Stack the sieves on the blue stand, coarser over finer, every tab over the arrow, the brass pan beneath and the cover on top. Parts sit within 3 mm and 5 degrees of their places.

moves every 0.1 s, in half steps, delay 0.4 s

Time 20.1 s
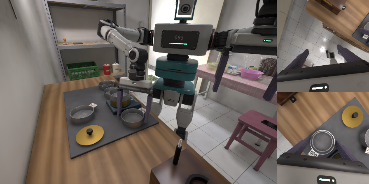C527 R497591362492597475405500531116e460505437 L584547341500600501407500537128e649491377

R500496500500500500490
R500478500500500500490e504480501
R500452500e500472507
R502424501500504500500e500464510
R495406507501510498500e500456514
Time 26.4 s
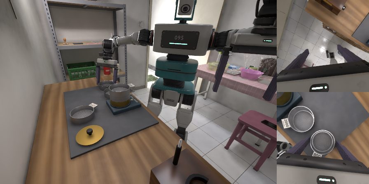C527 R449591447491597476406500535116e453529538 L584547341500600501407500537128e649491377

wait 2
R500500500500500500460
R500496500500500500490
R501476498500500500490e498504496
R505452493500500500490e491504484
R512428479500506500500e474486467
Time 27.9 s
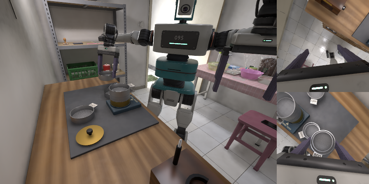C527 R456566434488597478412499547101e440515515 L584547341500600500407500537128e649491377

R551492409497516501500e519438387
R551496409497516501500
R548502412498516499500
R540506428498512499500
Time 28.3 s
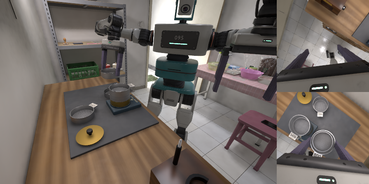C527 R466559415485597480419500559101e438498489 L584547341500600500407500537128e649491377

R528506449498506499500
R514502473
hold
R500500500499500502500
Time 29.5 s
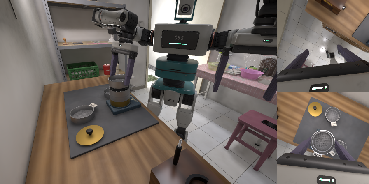C527 R480559391482597482429500570101e447490462 L584547341500600501407500537128e649491377

R502510501
hold
hold
hold
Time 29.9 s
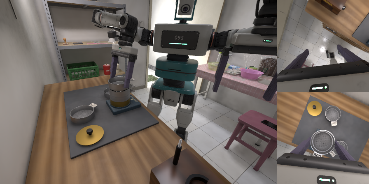C527 R480563390482597482430500571101e446491462 L584547341500600501407500537128e649491377

R500502500500500500516
hold
hold
hold
R495488494
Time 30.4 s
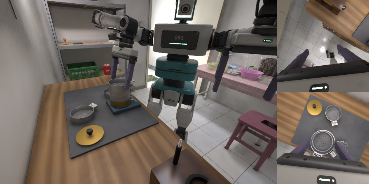C527 R480564390482597482429500571101e446492462 L584547341500600501407500537128e649491377

R486470485e506484502
R469470467500498500500
R449484440500494500500
R436508427500492500500
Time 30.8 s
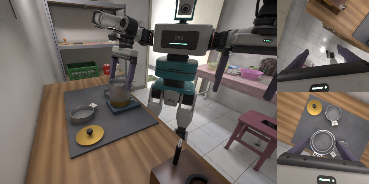C527 R480563390482597482430500571117e446491462 L584547341500600501407500537128e649491377

R433534428500492500500
R429552437499490502500
R427562447497490501500
R423566464497490501500
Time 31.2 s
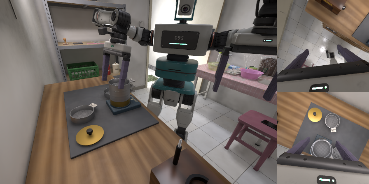C527 R470560379483597482427500568117e448492458 L584547341500600500407500537128e649491377

R417566479499490502500e493530500
R422558493499492502500e491526506
R439542504
R461526507499498502500
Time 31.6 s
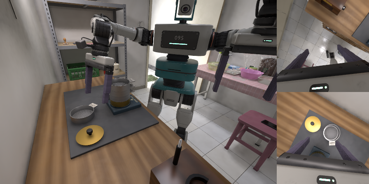C527 R456571368485597481423500564117e448498454 L584547341500600500407500537128e649491377

R483510503
hold
hold
hold
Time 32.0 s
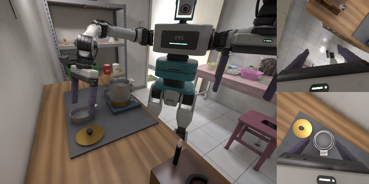C527 R441582367485597480420500560117e447504454 L584547341500600500407500537128e649491377

R502522501
R502544501
R500542500
R498526499
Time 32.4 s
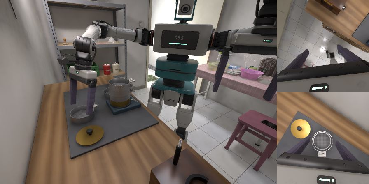C527 R440583367485597480419500559117e446505455 L584547341500600501407500537128e649491377

R500512500
hold
hold
hold
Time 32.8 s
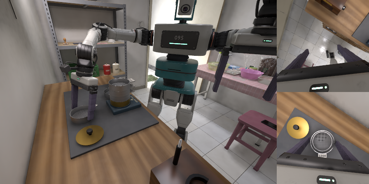C527 R440591367485597480419500559117e446508454 L584547341500600501407500537128e649491377

R500500500500500500460
R500500500500500500460
R500500500500500500460
hold
R500500500500500500460
R500500500500500500490
R500490500500500500490
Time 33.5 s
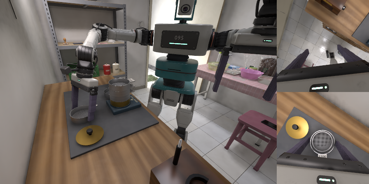C527 R440591367485597480419500559117e446509454 L584547341500600501407500537128e649491377

R502470501500500500490
R506442502500504500500
R508418506500512500500
R515408510500518500500
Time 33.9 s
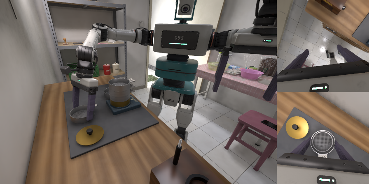C527 R440591367485597480419500559100e446509454 L584547341500600501407500537128e649491377

R523408513500520500500
R531412519500522500500e508454506
R541418526501524498500e510452507
R552428531501522498500
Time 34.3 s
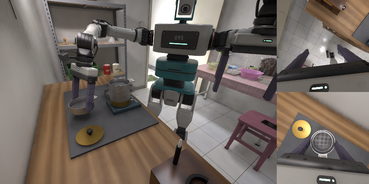C527 R442574368483597480424500565100e446502456 L584547341500600501407500537128e649491377

R563440536500522500500
R569456540502522501500
R576472545501522498500
R580488545501524498500
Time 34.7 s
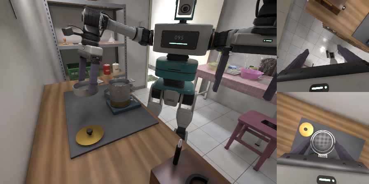C527 R451556374480597483437501578100e448492458 L584547341500600501407500537128e649491377

R582502547501524498500
R573510543501518498500e512484494
R555514533501512498500e511486495
R534510521501506498500
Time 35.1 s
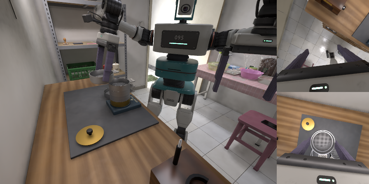C527 R467549383477596487452500588100e449486459 L584547341500600501407500537128e649491377

R514504507
hold
hold
R501512498
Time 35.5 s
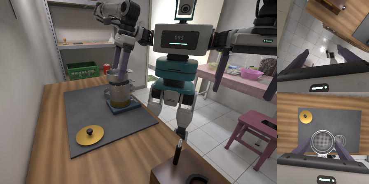C527 R480552391476597490461500592100e452484458 L584547341500600501407500537128e649491377

R501522498
R498524499
R498518499
R500510500
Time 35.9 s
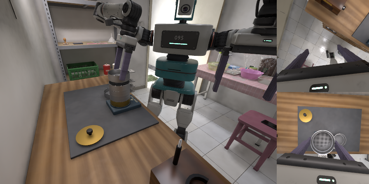C527 R480553391477597490461500592100e451484458 L584547341500600500407500537128e649491377

hold
hold
R500502500500502500516
hold
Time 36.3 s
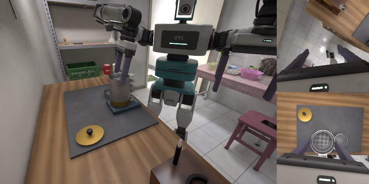C527 R480557390476597490461500592100e451486457 L584547341500600501407500537128e649491377

hold
hold
hold
hold
R500488500
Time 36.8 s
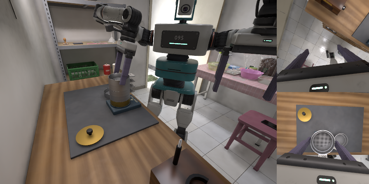C527 R480557390476597490461500592116e451486457 L584547341500600501407500537128e649491377

R499468502
R494446505498506499500
R485428511499516497500
R471428521501526496500
R455444534501530496500
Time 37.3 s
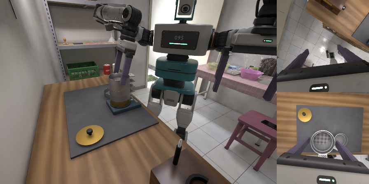C527 R480554391476597490461500592116e451485458 L584547341500600501407500537128e649491377

R444478546501532496500e480498550
R443518551501532496500
R453546550501532496500
R464562548501532496500
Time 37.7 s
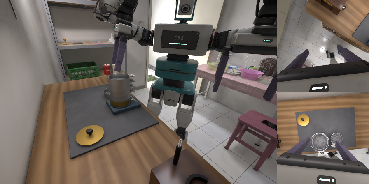C527 R474540395478597494478501597116e450481464 L584547341500600501407500537128e649491377

R477572545501532496500
R486578541501532496500
R494580537501532496500
R502580533501532496500e488528518
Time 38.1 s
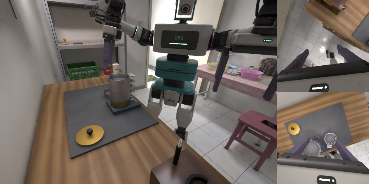C527 R464546405480598498499502600116e445485473 L584547341500600501407500537128e649491377

R507582532501532496500e490526515
R513582531499532494500e492528512
R515574525501526496500
R514556519499516497500
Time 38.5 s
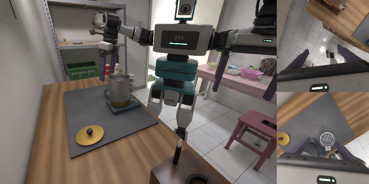C527 R461565415484599503527501596116e440495480 L584547341500600501407500537128e649491377

R509536511498508499500
R505514503500504500500
R502502501
hold
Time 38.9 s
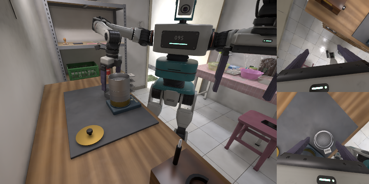C527 R464581420488599506545500589116e438500482 L584547341500600501407500537128e649491377

hold
R498522499
R498544499
R500542500
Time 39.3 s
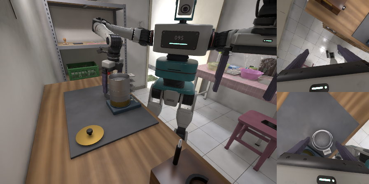C527 R465583421488599506547500588116e438501482 L584547341500600501407500537128e649491377

R500526500
R500512500
R500504500
hold
